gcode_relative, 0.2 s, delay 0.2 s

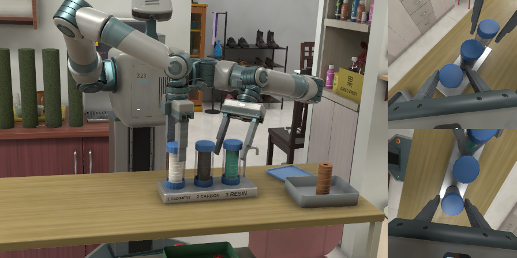R 616 -89 139, 0 0 -100, 100 7 0, 72. L 643 75 133, 36 -45 -82, -79 -62 0, 76. Camera 1901 -566 607, -89 37 -28, 37 93 4

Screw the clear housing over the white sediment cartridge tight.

T1 G91 G1 X0.1 Y0.1 Z23.2
T2 G91 G1 X-10.4 Y12.5 Z23.6
